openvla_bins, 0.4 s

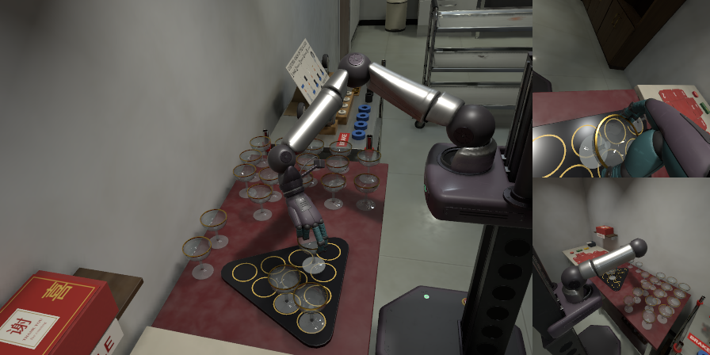R 126 169 1209, 9 82 56, 46 46 -76, 75, tips 15 2 125, 24 92 126, 6 92 125, -10 43 56, -22 42 50. Base. Camera 960, -9 -83 -56

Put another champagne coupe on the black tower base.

135 156 90 127 122 125 159 128 128 128 128 128 128 128 128 128 128 128 128 128 128 128 128 128 128
